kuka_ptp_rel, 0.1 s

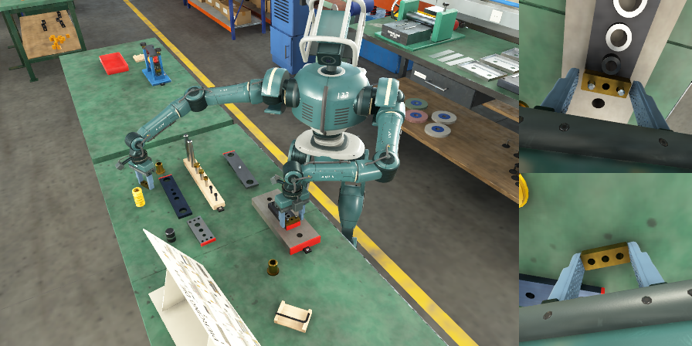R joints 71 77 -91 47 -79 73 -12, 372 -690 13, 1 1 -100, -34 -94 -1, 56. L joints 76 6 -83 77 75 -92 116, 469 -37 61, 0 0 -100, -71 70 0, 66. Torso joints 382. Base. Camera 1486 212 1067, -75 -27 -61, -31 95 -4

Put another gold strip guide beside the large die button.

R: PTP_REL {A1 -0.01, A2 0.10, A3 0.00, A4 0.15, A5 -0.02, A6 -0.02, A7 0.06}
R: GRIP(45.8)
L: PTP_REL {A1 0.01, A2 0.02, A3 0.00, A4 0.06, A5 0.00, A6 -0.01, A7 0.04}
